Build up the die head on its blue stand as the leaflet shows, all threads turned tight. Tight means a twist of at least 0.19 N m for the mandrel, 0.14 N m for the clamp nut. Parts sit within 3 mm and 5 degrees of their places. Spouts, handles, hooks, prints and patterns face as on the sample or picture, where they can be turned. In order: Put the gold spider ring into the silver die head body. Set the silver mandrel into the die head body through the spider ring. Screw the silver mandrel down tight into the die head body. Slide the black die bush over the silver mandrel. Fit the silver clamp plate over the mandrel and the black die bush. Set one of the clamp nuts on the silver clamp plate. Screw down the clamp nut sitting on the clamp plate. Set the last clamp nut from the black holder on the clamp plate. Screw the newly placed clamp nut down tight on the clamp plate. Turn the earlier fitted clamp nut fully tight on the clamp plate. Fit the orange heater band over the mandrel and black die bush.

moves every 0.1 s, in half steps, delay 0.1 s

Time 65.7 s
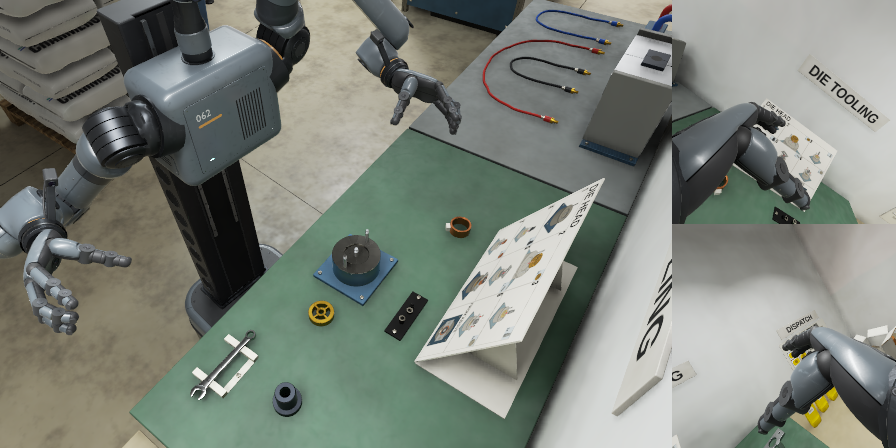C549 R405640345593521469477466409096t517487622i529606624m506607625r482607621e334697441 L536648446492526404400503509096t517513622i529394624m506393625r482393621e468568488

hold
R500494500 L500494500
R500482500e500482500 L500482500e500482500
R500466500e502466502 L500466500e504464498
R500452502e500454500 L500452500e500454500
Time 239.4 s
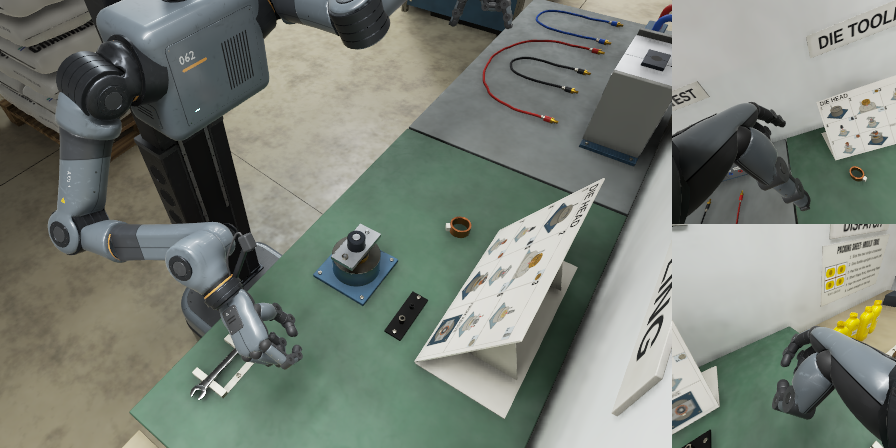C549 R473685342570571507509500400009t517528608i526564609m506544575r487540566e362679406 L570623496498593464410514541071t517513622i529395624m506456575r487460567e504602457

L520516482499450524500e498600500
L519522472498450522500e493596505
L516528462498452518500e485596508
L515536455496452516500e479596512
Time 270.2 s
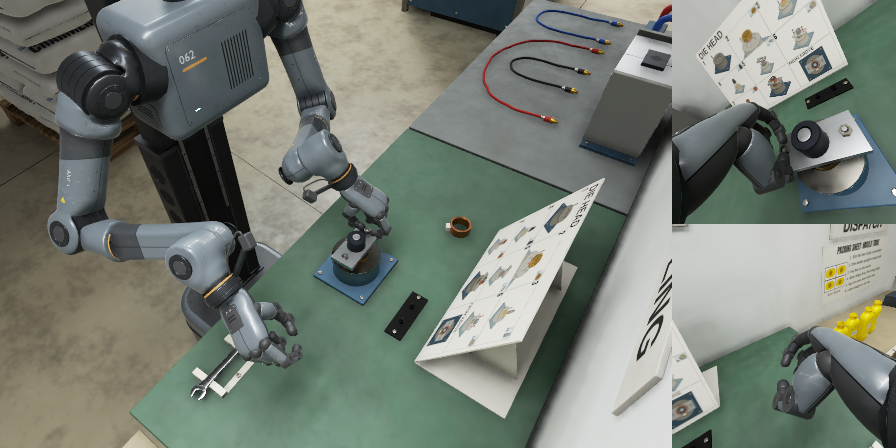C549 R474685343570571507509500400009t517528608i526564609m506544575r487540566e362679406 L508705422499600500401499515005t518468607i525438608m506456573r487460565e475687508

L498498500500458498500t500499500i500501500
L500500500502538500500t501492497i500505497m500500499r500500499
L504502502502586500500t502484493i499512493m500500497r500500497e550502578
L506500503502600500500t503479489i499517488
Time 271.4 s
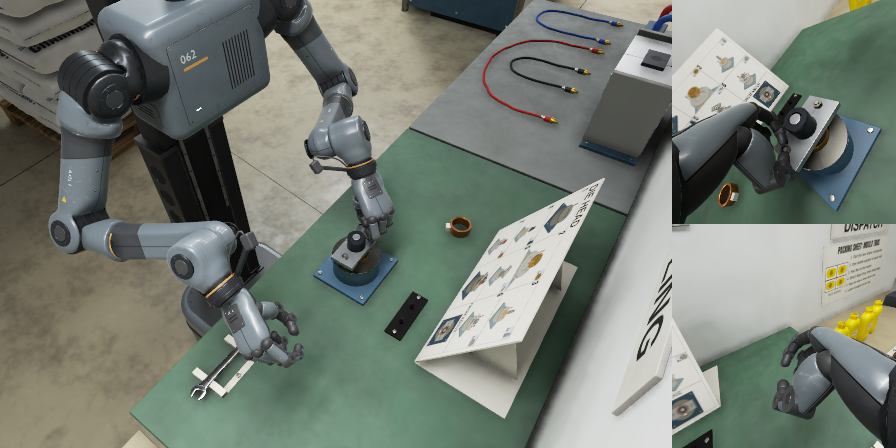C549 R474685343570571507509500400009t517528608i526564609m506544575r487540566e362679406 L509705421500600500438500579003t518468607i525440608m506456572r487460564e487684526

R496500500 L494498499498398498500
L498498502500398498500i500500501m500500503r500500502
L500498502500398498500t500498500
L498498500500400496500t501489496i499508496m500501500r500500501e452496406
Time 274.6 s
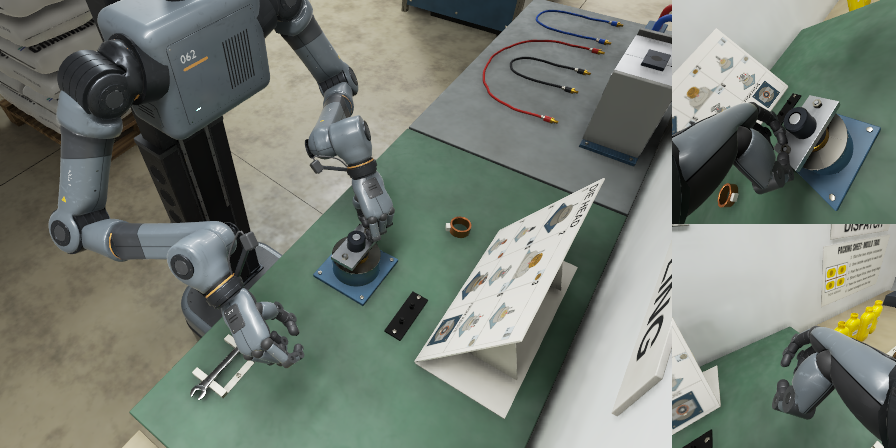C549 R474685343570571507509500400009t517528608i526564609m506544575r487540566e362679406 L509704421500600500446500584002t517467607i525440608m506456572r487460565e491681528

L494498499498396498500e438526423
R500500500 L498498502498396498500t500500501i500499501m500500503r500500502
L500498502500398496500t500498501
L498498500500400496500t501489496i499508496m500499500r500501500
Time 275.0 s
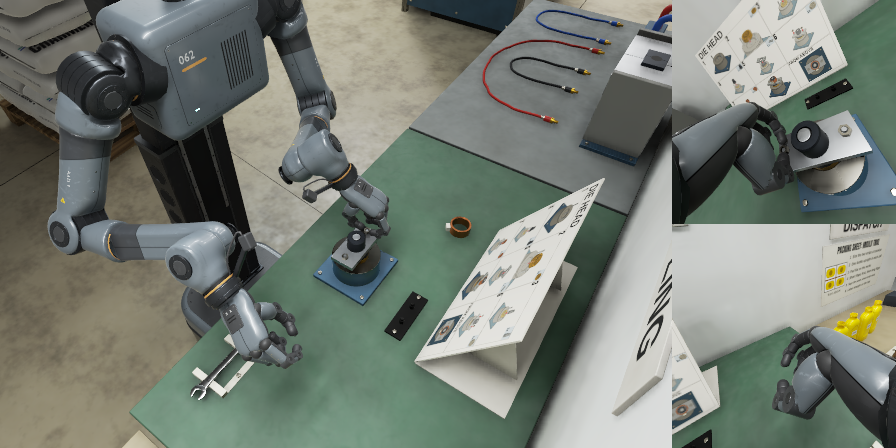C549 R474685343570571507509500400009t517528608i526564609m506544575r487540566e362679406 L508705422499600499403500525004t517468607i525439608m506456573r487459565e478687513

L496498498500456498500t503481491i499516491m500500497r500500497
L500500498500538500500t504478488i498517489e524500535
L504502500502586502500t505481489m500500497r500500497
L506502501502600502500t505481490m500500497r500500497
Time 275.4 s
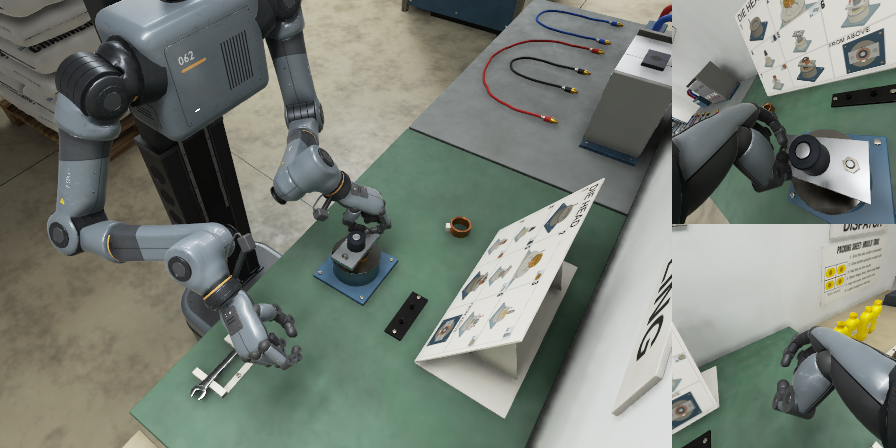C549 R473685342570571507509500400009t517528608i526564609m506544575r487540566e362679406 L507705422500600500400500498000t516464607i525441608m506456572r487460563e473687506

L504502498502602502500t504482490i499516490m500500497e561486585
L504504498502600500500t504485492i499513492m500500497r500500498
L504504496502600502500t502493497i499506497m500500499r500500499
L504504496502598502500t501500500i500499500m500500502r500500501
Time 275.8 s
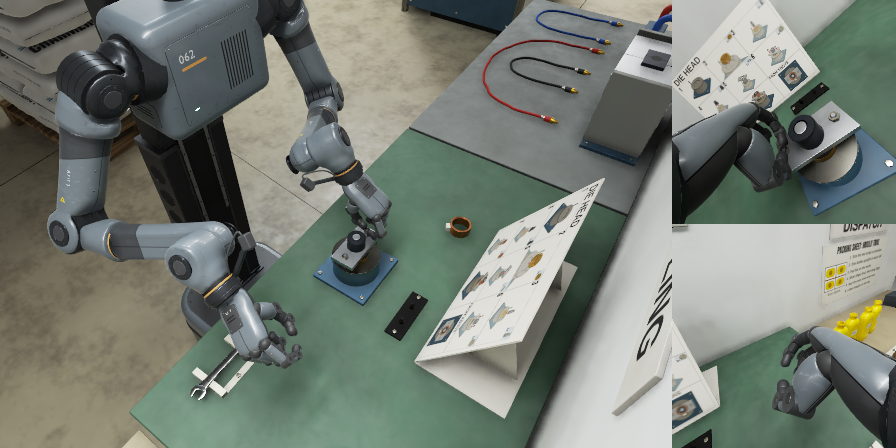C549 R473685343570571507509500400009t517528608i526564609m506544575r487540566e362679406 L508704421501600500432500573000t516465607i525441608m506456568r487460560e489682527

L504504498500542500500t500501500r500500502
L502504500498462500500t500502500i500498500
R498500498 L498502500498414500500t500502500i500498500e443534454
L496498500498400498500
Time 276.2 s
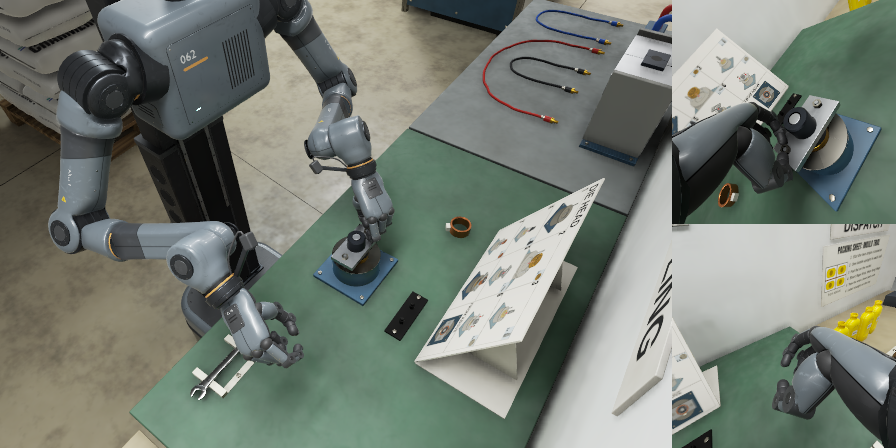C549 R474685343570571507509500400009t517528608i526564609m506544575r487540566e362679406 L508705421500600500438500579002t516467607i525440608m506456570r487460562e487684526

L496498500498398498500
L498498502500398498500t502500500i500500501m500500505r500500505
L498498502500396498500t501499500i500499501e446504406
L496498500498400498500t502492497i500505498m500500502r500500502
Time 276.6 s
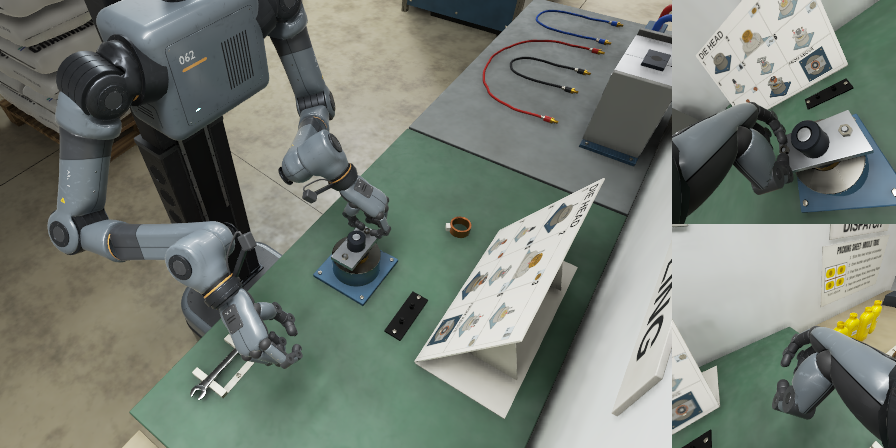C549 R474685343570571507509500400009t517528608i526564609m506544575r487540566e362679406 L508705422500600500403500525004t516468607i525439608m506456571r487460563e477687513

L498498498500456498500t502484493i499512493m500500497r500500497
L500500498502536500500t504478488i499518488r500500497
L506500501502586500500m500500497r500500497e550502578
R504498504 L506502503502600502500i498518489m500500497r500500497
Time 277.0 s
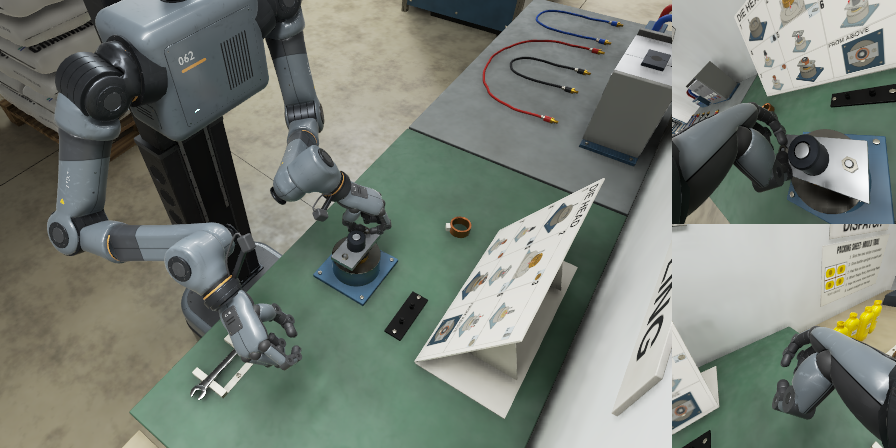C549 R473685342570571507509500400009t517528608i526564609m506544575r487540566e362679406 L507705421500600500400500498000t516464607i525441608m506456572r487460564e473687506

L508502501502602502500t504481489i499517489m500500497
L508504499502600502500t504483491i499515491r500500498e564476579
L506504499502600502500t501492496i499507496m500501500r500499500e573466572
L508504499500600502500t500500499i500499500m500500502r500500501
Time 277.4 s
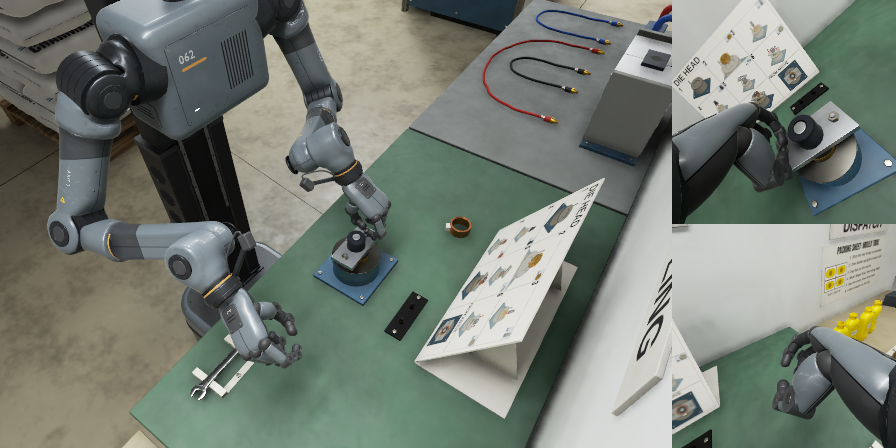C549 R473685343570571507509500400009t517528608i526564609m506544575r487540566e362679406 L508704421500600500432500573000t517464607i525441608m506456568r487460560e489682527

L508504499500570502500t500501500
L506502499500530500500t500502500i500497500
L500500496r500500501
Li500499500
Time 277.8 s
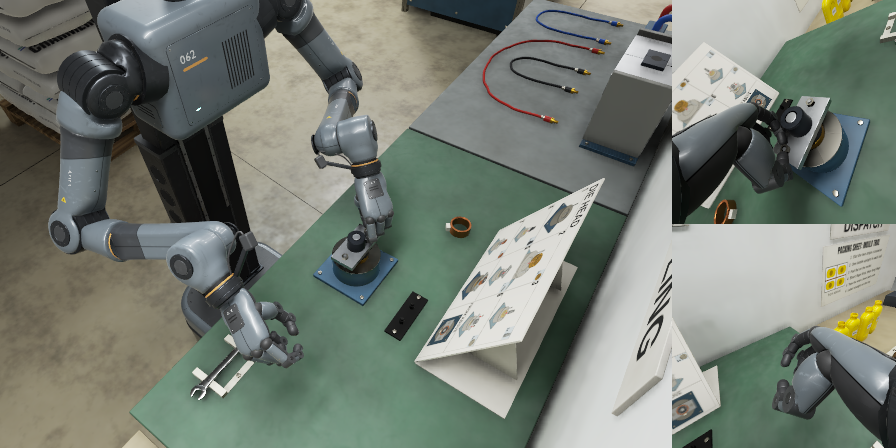C549 R474685343570571507509500400009t517528608i526564609m506544575r487540566e362679406 L508704421500600500467500594003t517467607i525439608m506456570r487460562e496678531

R498500500 Li500501500
Li500501500
L500500500500488500500
L500500502500452500500
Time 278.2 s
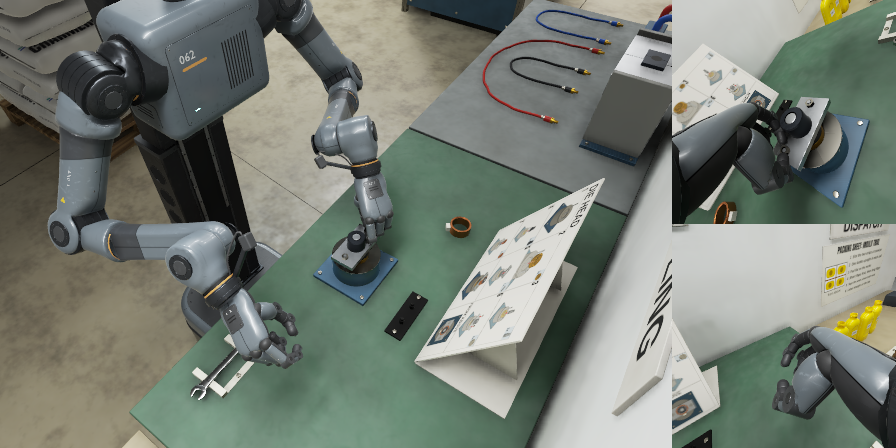C549 R474685343570571507509500400009t517528608i526564609m506544575r487540566e362679406 L508704421500600500466500594003t516468607i525439608m506456570r487460562e496679531

L500500502500416500500t501499500
L496500502498402498500t501499500
L496500502498398496500
L496500500500398498500e442518417
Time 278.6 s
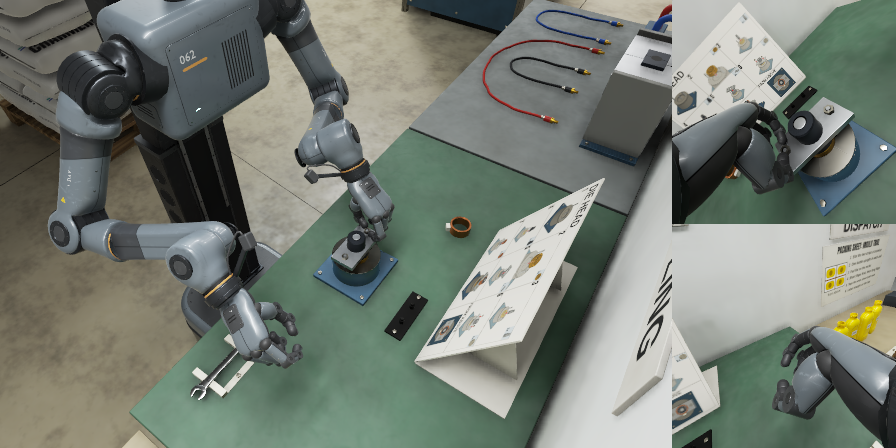C549 R474685343570571507509500400009t517528608i526564609m506544575r487540566e362679406 L509704422500600500425500566003t517467607i525439608m506456570r487460562e485685524

L496498500500400498500t501501501i500502502m500500505r500500504
L498498500500398496500t501497499i500501500m500500504
L498498500500422498500t502490496i500508496m500500501r500500501
L498500500500498498500t503482491i499514491m500500497r500500497
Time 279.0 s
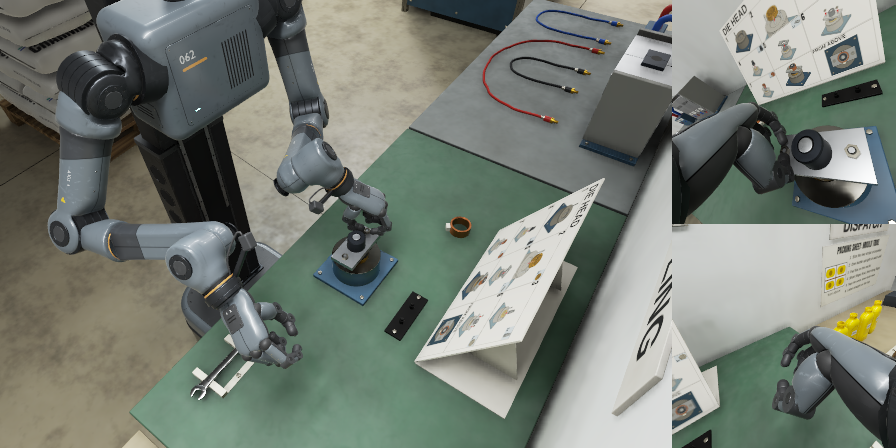C549 R474685343570571507509500400009t517528608i526564609m506544575r487540566e362679406 L508705422500600500400500497003t517468607i525440609m506456574r487460565e473687506

L504500500502566500500t503481490i499515490e542504561
R504498504 L506502503502594502500i499516490m500500497r500500497
L506502501502600502500t503482491i499516491m500500497r500500497
L506502501502602502500t503483491i499515491m500500497e563480585
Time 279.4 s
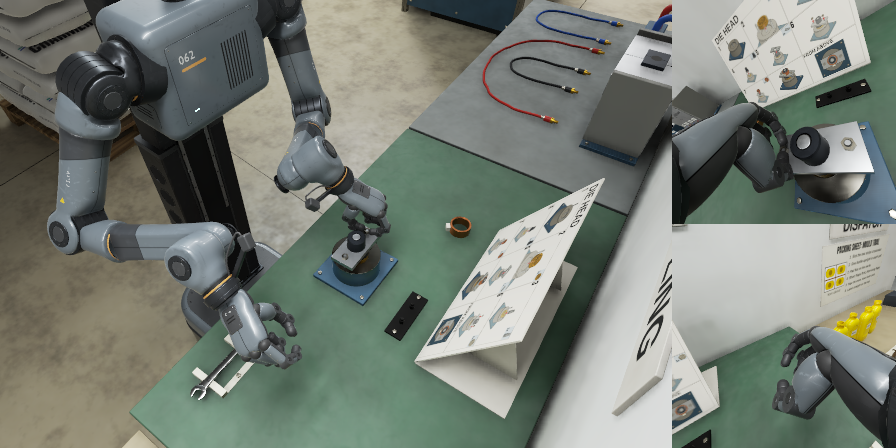C549 R473685343570571507509500400009t517528608i526564609m506544575r487540566e362679406 L508704421500600500406500534000t517465607i525441608m506456570r487460562e480686517

L506504501502600502500t502488495i499510495m500500499
L508504499502602502500t501497499i500502499m500500501r500500501
L508504499500578500500t500501500i500499500m500500502r500500502
L506504501498502500500t500502500i500498500
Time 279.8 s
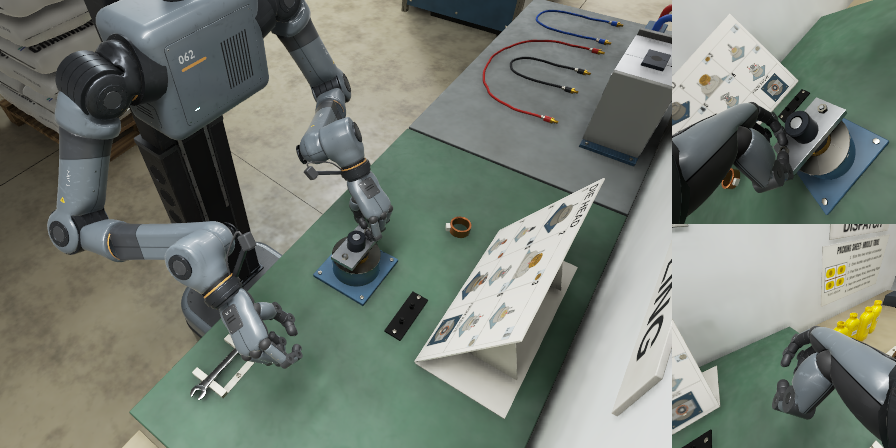C549 R473685343570571507509500400009t517528608i526564609m506544575r487540566e362679406 L508704421500600500453500588000t517466607i525442608m506456569r487460561e494680530

R500500498 L500504500500434500500i500497500
L494502499500404500500t500501500e436534443
L494498499498398498500i500499500
L496498502498398496500t500500499
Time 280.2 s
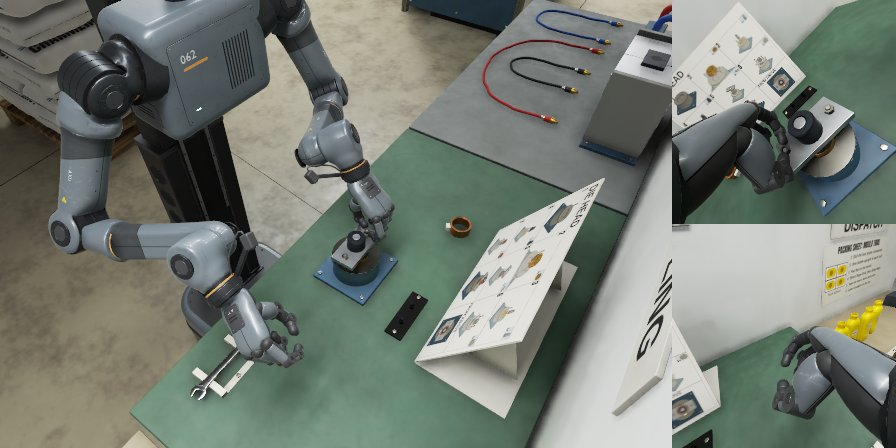C549 R474685343570571507509500400009t517528608i526564609m506544575r487540566e362679406 L508705422499600500419500559004t517468607i525439608m506456570r487460562e482686520

L498500502500396498500t501499500i500503501m500500505r500500505e443510409
L498498500500398498500t501496499i500502499r500500504
L496498500500422498500t502488496i500508496m500500501r500500501
L498500498500496498500t503481491i499514491m500500497r500500497
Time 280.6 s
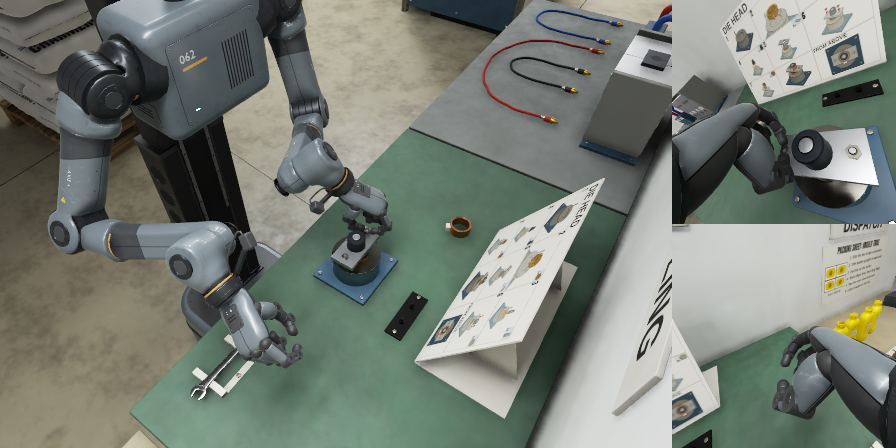C549 R474685343570571507509500400009t517528608i526564609m506544575r487540566e362679406 L508705422500600500401500490002t517467607i525441608m506456574r487460566e471687503

L504500498502566500500t503482490i499514491
L506502503502596502500t504481490i499516490m500500497r500500497e557500587
L506502501502602502500m500500497r500500497
L506502499502602500500t504482491i499515491m500500497
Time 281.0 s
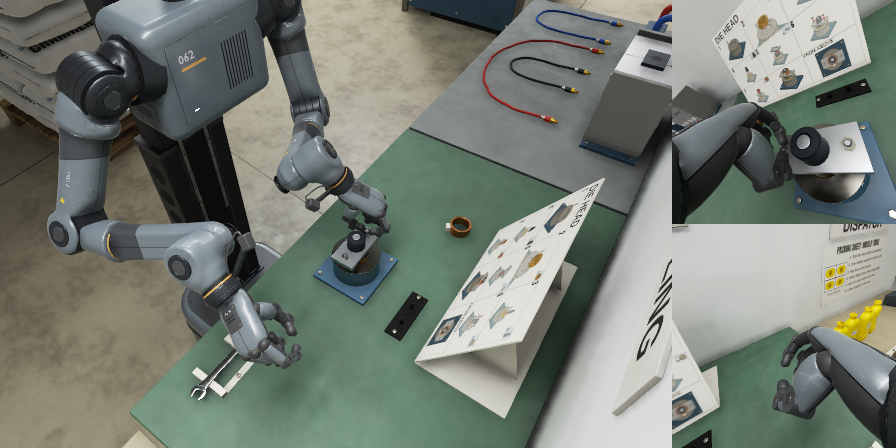C549 R473685343570571507509500400009t517528608i526564609m506544575r487540566e362679406 L508704421500600500403500525000t516465607i525441608m506456571r487460562e477687513

R502502498 L508504499502602500500t502488494i499510494m500500499
L508504499502602502500t501497499i500502499m500500501r500500501e573462566
L508504499500576502500t500501500i500499500m500500502r500500502e562464545
L506504501500502500500t500502500i500498500
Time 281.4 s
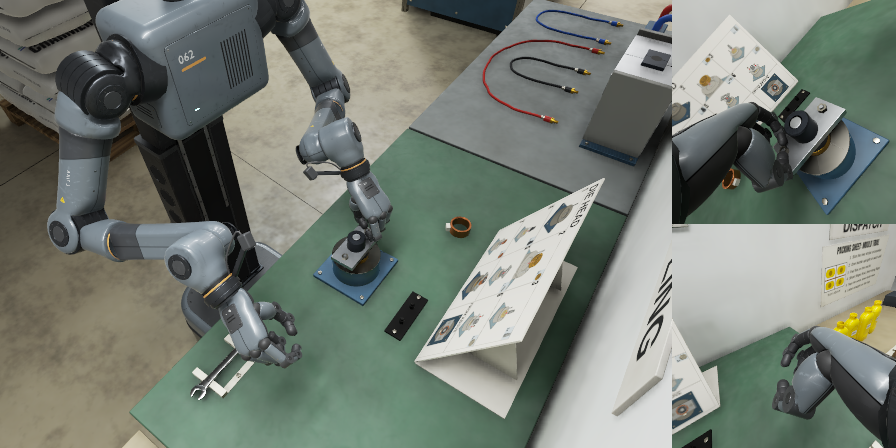C549 R473685343570571507509500400009t517528608i526564609m506544575r487540566e362679406 L508704421501600500447500585000t516465607i525442608m506456569r487460560e491682528

L500504500500434500500i500497500
R496500498 L494500499498404500500t500501500
L494498499498400498500
L496498500498398498500e440518419
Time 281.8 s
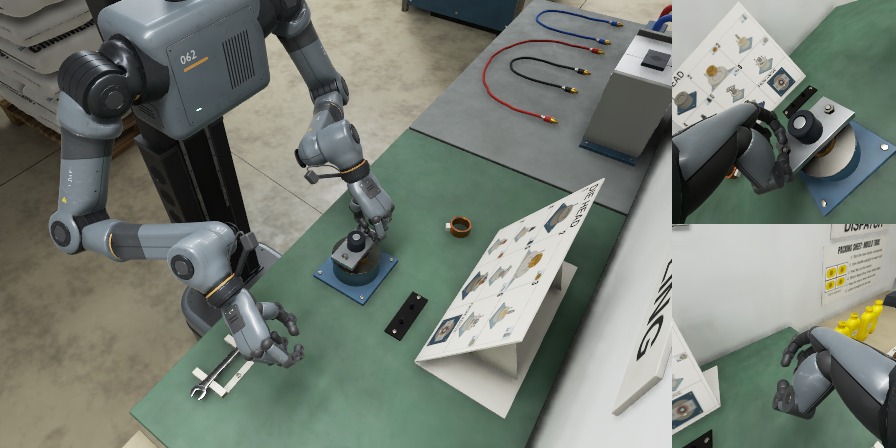C549 R474685343570571507509500400009t517528608i526564609m506544575r487540566e362679406 L509705422500600500425500566004t516468607i525439608m506456570r487460562e485685524

L498500502500398498500t501499500i500502501m500500505r500500505
L498498502500398498500i500503501
L496498500500424498500t501498500i500499501r500500503e481492430
L498500498500498498500t502492497i500504497m500500499r500500499e532494501
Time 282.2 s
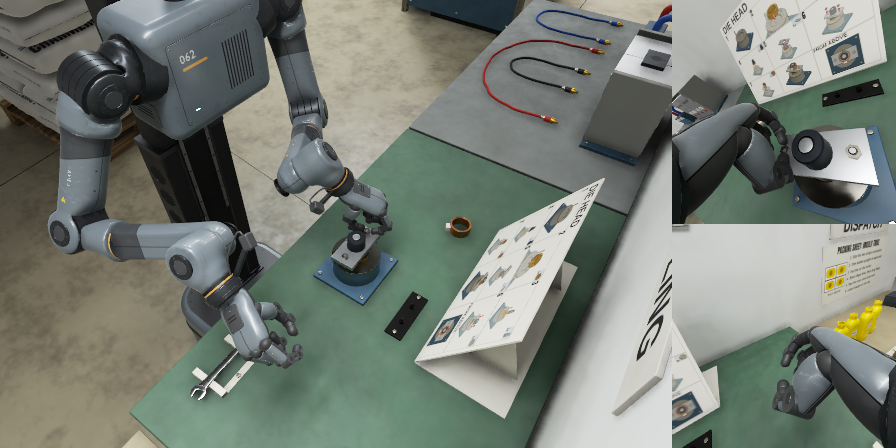C549 R474685343570571507509500400009t517528608i526564609m506544575r487540566e362679406 L508705422499600500400499497003t516468608i525440609m506457574r487460566e472687506

L504500500502566500500t502484493i499511493m500500497r500500497e556498562
L506500503502596502500t503481491i499515491r500500497e547498586
R504498504 L508502503502600502500t503481490i499515491m500500497r500500497
L508502501502600502500m500500497r500500497
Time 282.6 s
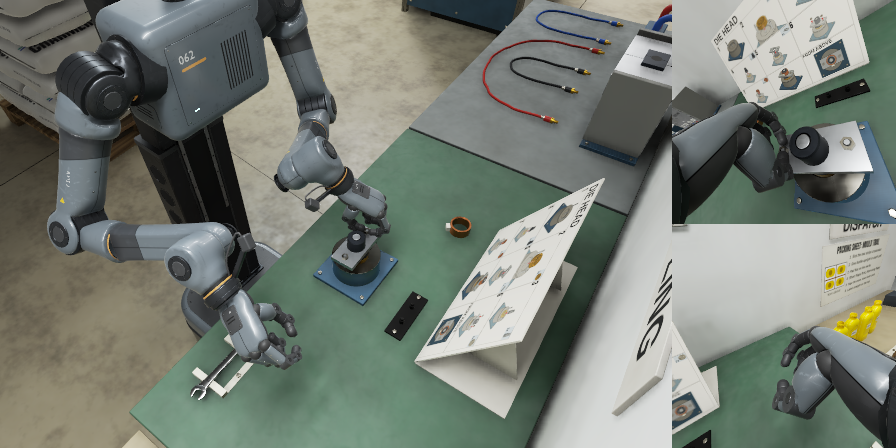C549 R473685343570571507509500400009t517528608i526564609m506544575r487540566e362679406 L507704421500600500406500534000t517465607i525441608m506456572r487460564e483685518

L508504501502600502500t502488494i499511494m500500498r500500499
L508504499500600502500t501497499i500503499m500500501r500500501
L510504499500576500500t500501500i500499500m500500502r500500502
L508504501500502500500t500501500i500498500m500500502
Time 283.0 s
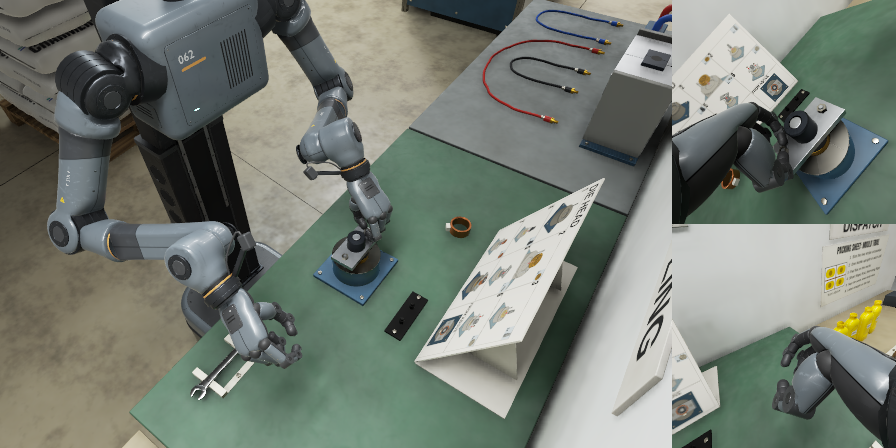C549 R473685343570571507509500400009t517528608i526564609m506544575r487540566e362679406 L508704421500600500453500588000t518465607i525441608m506456570r487460563e495679530

R500502498 L502504500500434500500t499502500i500497500
L494500499498404498500t500501500e437536445
L494498499498400498500i500499500
L496498500498398498500
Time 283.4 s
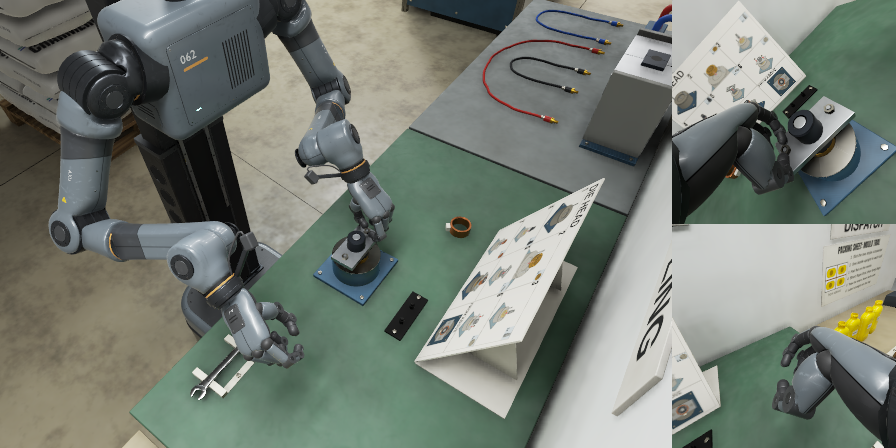C549 R474685343570571507509500400009t517528608i526564609m506544575r487540566e362679406 L509705422500600500425500566004t517468607i525439608m506456572r487460564e487684524

L498498500498398498500i500503501m500500503r500500503
L496498500500398498500t501496499i500502500e446502406
L496500500500424498500t502488495i499508496m500500499r500499500
L500500498500498498500t503481491i499514491m500500497r500500497
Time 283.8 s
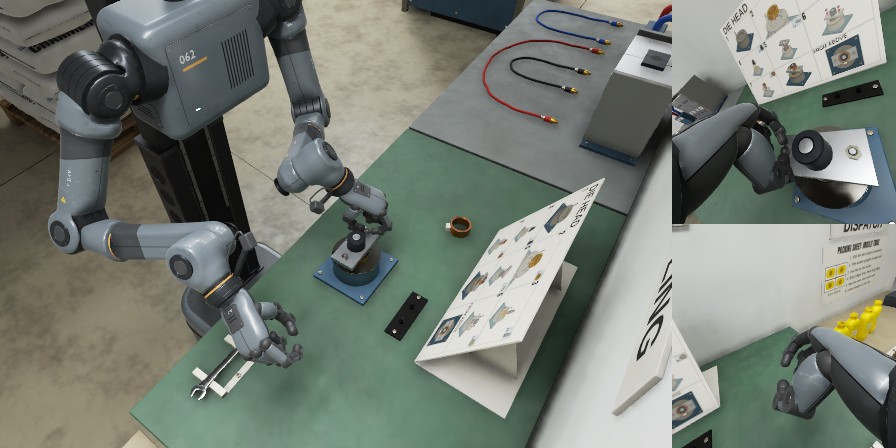C549 R474685343570571507509500400009t517528608i526564609m506544575r487540566e362679406 L508705422499600500400499497003t517468607i525440609m506456574r487460566e474687506

L504500500502566500500t504482491i499514491m500500497r500500497
L506502503502596502500t505481490i499516490m500500497r500500497e555498586
L506502501502600502500t504482490i499515490m500500497r500500497
L508504501502602500500t504483491i499514491m500500497
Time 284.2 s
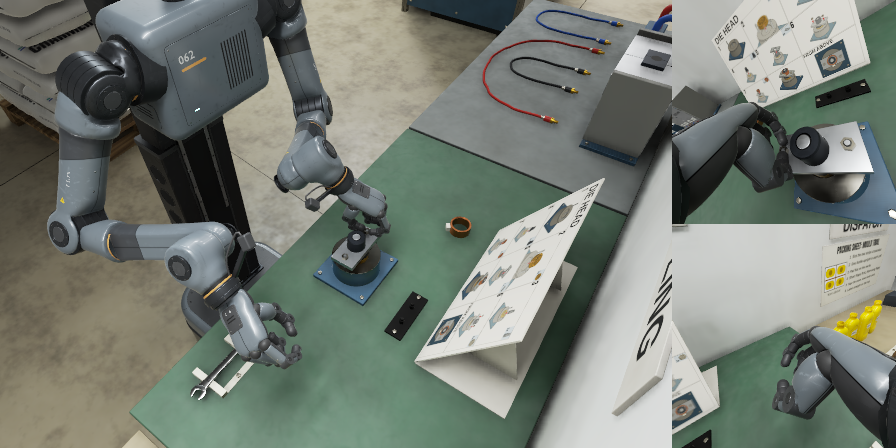C549 R473685343570571507509500400009t517528608i526564609m506544575r487540566e362679406 L508704421500600500406500534000t516465607i525442608m506456570r487459562e482686518

L508504501502600500500t502489495i499509495m500500499r500500499
L508504499502600502500t501497499i500502499m500500501r500500501e572460564
R504500500 L508504499500576502500t500501500i500499500m500500502e560464543
L506504501500502500500t500501500i500498500e504498504
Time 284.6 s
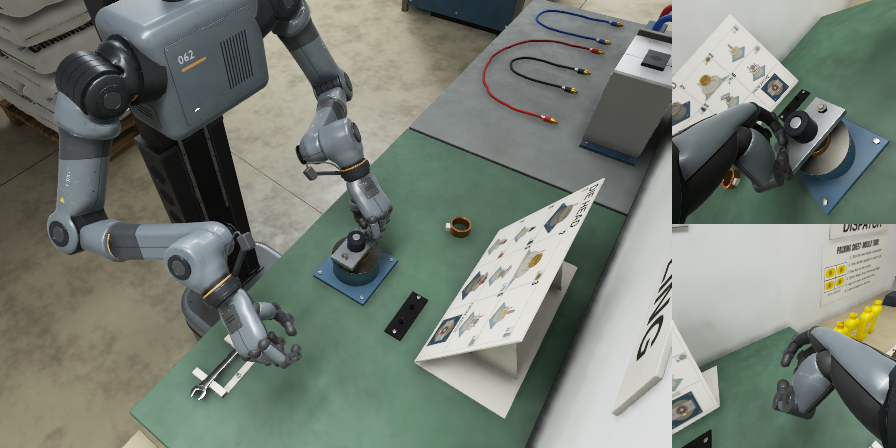C549 R473685343570571507509500400009t517528608i526564609m506544575r487540566e362679406 L508704421500600500446500584000t516465607i525442608m506456569r487460561e492681529

L504504502500434500500t499502500i500497500r500500501e451530467
R496500498 L494500499498406500500t500502500
L492498499498398498500
L494498499498398496500e441520415
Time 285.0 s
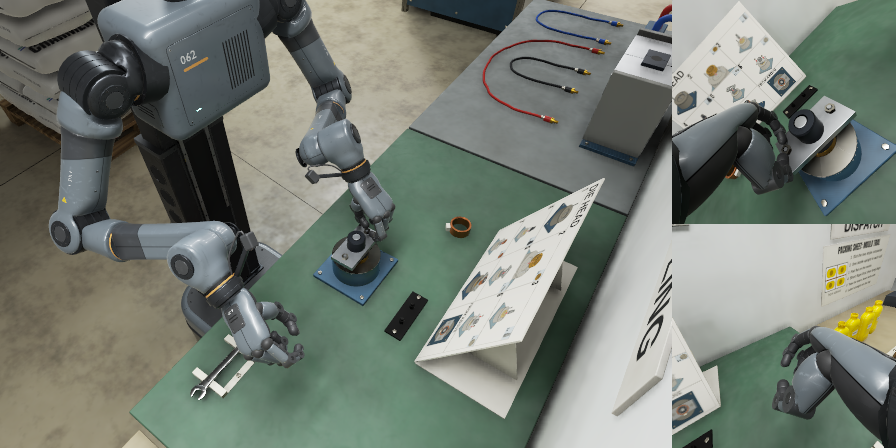C549 R474685343570571507509500400009t517528608i526564609m506544575r487540566e362679406 L508705422499600500419500559004t516468607i525439608m506456570r487460562e483686520

L498498500500398498500t501499500i500503501m500500505r500500504
L498498500500398498500t501496499i500502500
L496498500500422498500t502488496i499508496m500500501r500500501
L498498500500496498500t504481491i499514491m500500497r500500497
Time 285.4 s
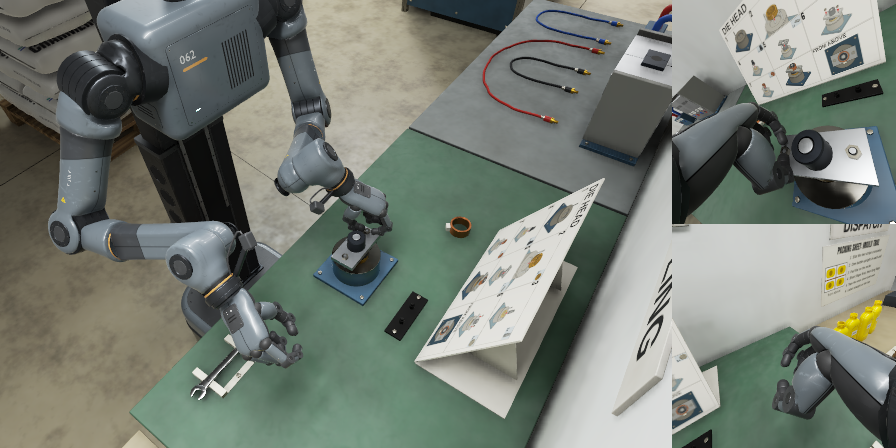C549 R474685343570571507509500400009t517528608i526564609m506544575r487540566e362679406 L508705422499600500400499497003t517468607i525440608m506457574r487460565e474687506

R500500500 L504500500502564500500t504480490i499515491e540502561
L506502503502596502500m500500497r500500497
L506502501502602502500m500500497r500500497
L506504501502600502500t503483491i499513492m500500497e563480585
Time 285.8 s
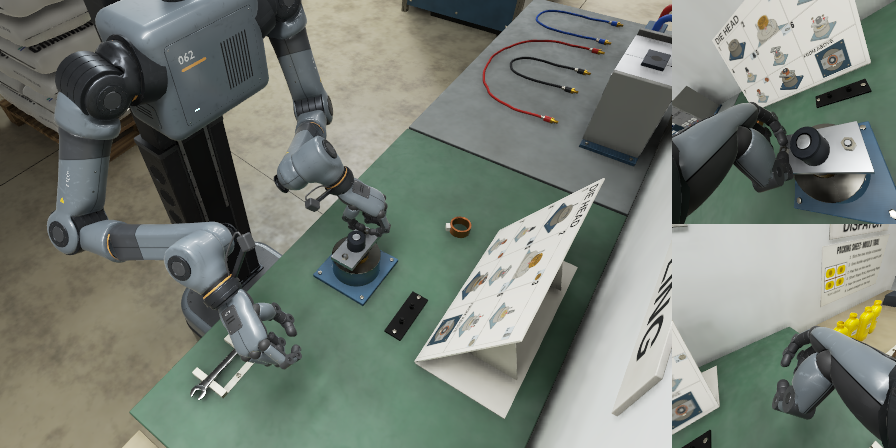C549 R473685343570571507509500400009t517528608i526564609m506544575r487540566e362679406 L508704421500600500403500525000t517465607i525441608m506456571r487460562e479687513

R502502498 L506504499502602502500t502489495i499509495m500500499
L508504499502602502500t501497499i500502499m500500501r500500501
L508504499500588502500t500501500i500499500m500500502r500500502
L506504499500550500500t500502500i500498500
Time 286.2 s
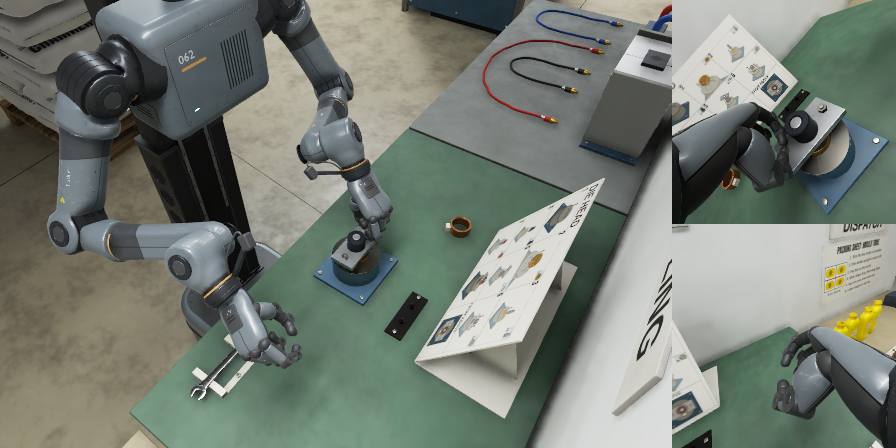C549 R473685343570571507509500400009t517528608i526564609m506544575r487540566e362679406 L508704421500600500454500589000t517465607i525441608m506456569r487460561e496679531

R500500498 L504504498500516500500t499502500i500497500
Lt500502500
Li500499500
L498500500500488500500
